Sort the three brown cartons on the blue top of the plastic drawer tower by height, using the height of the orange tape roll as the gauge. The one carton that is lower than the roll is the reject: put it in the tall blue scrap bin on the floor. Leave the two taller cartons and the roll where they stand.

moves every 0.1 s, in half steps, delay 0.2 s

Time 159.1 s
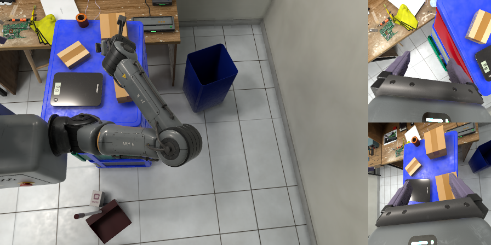C570 R445708396469577556595524519094e504659290 L318737428522591536579505439094e251667351

hold
L513502498502502499500
L532506497503502496500
L557512498505504493500
L580516498508506489500
L594518495508506489500
L602520493510508488500e536508536
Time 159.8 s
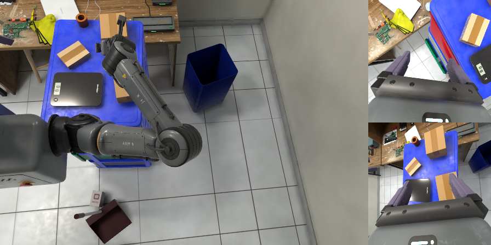C570 R445708396469577556595524519094e504659290 L327739428526589538577504437094e252668353

L607520495512508487500
L606522493511508486500
L607522495511508486500
L606528496512508487500
L603536500511508486500e552530541
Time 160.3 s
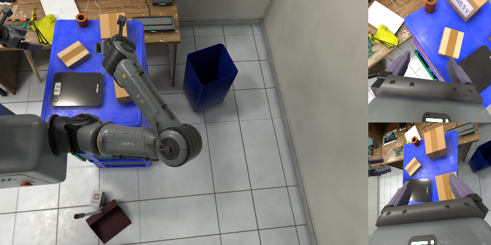C570 R445708396469577556595524519094e504659290 L356745426539581543573502432094e262672363

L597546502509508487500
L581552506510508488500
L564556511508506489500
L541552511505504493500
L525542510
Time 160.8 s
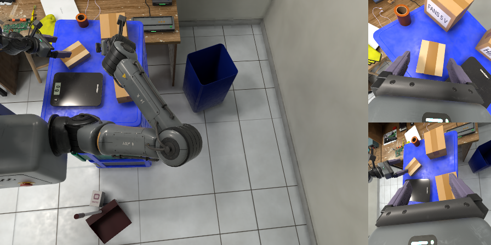C570 R445708396470577556595524519094e504659290 L382757427551572547568500427094e276682375

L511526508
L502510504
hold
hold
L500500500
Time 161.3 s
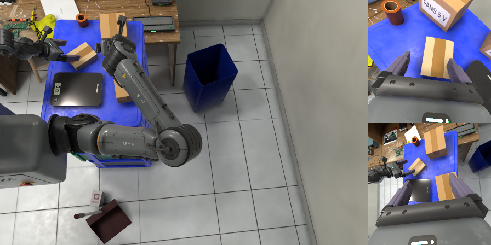C570 R445708396469577556595524519094e504659290 L387764429553570548567500426094e281689378

hold
L506498499
L515496495
L526494494502500499500
L534492492
L538494492
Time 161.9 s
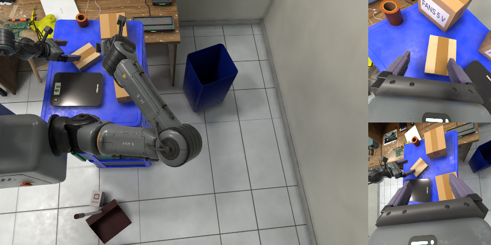C570 R445708396469577556595524519094e504659290 L388764429553570548567500426094e282689378

L539500494e536496509
L532506497e530500507
L518510500502500499500e518504504
L507510501
hold
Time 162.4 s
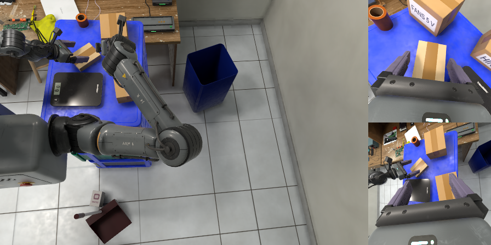C570 R445708396469577556595524519094e504659290 L398763427553570548567500426094e291689381

hold
hold
L500500500
L503504501
L507508501
L507508501498498501500
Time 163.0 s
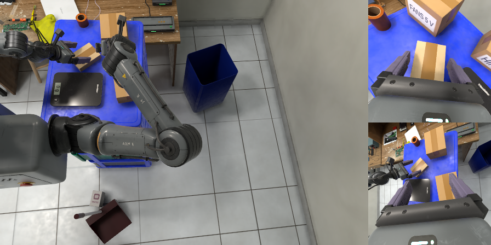C570 R445708396469577556595524519094e504659290 L399765427553569549567500426094e292690381

L505508502
L504510503
L501512502
L501512502
L504512503
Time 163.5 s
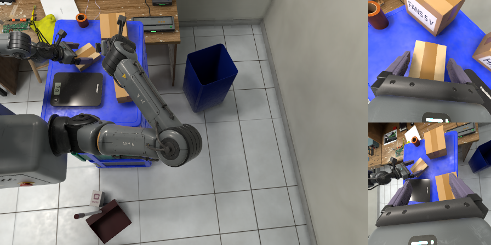C570 R445708396469577556595524519094e504659290 L400767428553570549568500426094e294691382

L504510503
L503510501500500500460
L501508502500500500460
L501506502500500500460
L501504502
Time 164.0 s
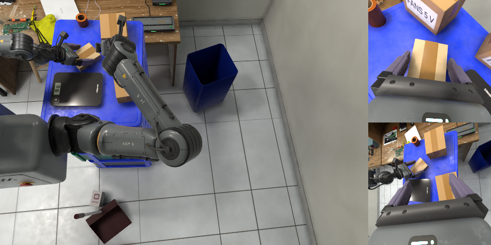C570 R445708396469577556595524519094e504659290 L401770428553570548568500426094e295693382

L498502501500500500460
L498502501500500500490
L500502500500500500490
L500502500500500500490
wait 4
L500482500
L500460500
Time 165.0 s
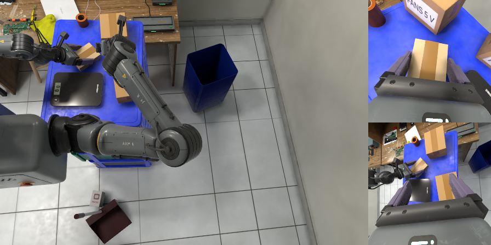C570 R445708396469577556595524519094e504659290 L401770428553570549568500426088e295694382

L499428503
L500406500
L500396500
L500400500e495440487
L500420500e498450487
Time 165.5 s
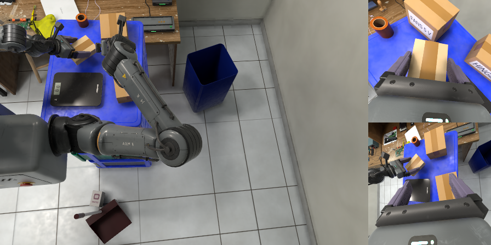C570 R445708396469577556595524519094e504659290 L401754428553570549568500426088e293686381

L500446500e500468491
L502472499e500486496
Le499494498
hold
hold
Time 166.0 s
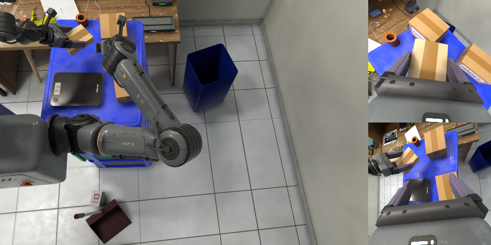C570 R445708396469577556595524519094e504659290 L401738428553570548568500426088e293675378

hold
B503497495
B509491486
L502498504 B516484476
B522478466
B527472457
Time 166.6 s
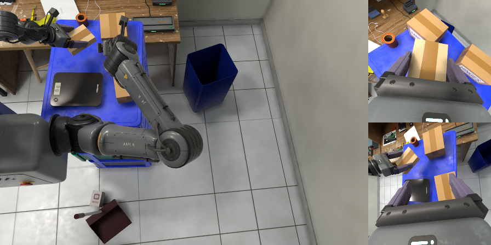C570 R448708396470577556595524517094e506659290 L405738429554570547566500425088e296675381

B531466449
B535461442
B539458436
B542455431
B544451427
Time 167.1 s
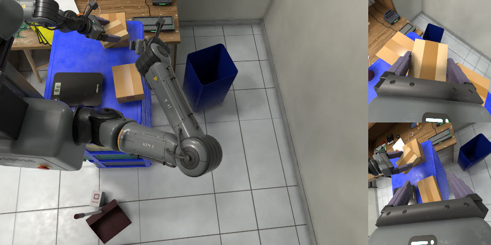C570 R480708397481577561597524500094e519659283 L443738438561570538552500415088e328675409

B545449425
B546449423
B545450424
B544450426
B543452429
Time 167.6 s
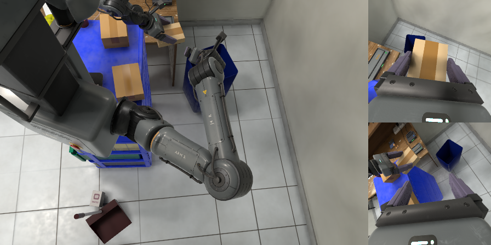C570 R532708388498577564593524473094e536659267 L507738437569570519527500404088e388675442

B541455433
B537460438
B533465445
B529469453
B524475462
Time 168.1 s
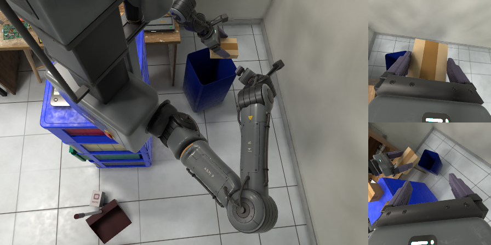C570 R572708368514577562584524452094e548659248 L561738422572570502503500400088e451675456

B519481470
B513487479
B506494490
B503499495
B505501490
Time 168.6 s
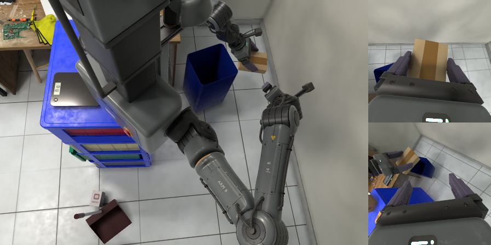C570 R595708351523577559576524439094e552659237 L592738406571570491487500401088e485675456

B510501479
B515501468
B520502459
B524502450
B528502442
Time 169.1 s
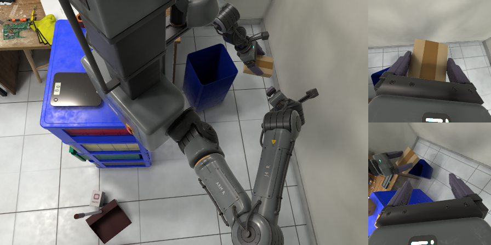C570 R599708345527577558571524434094e548659235 L599738400570570486480500402088e495675458

B531502435
B534502430
B536502426
B537502423
B537502421
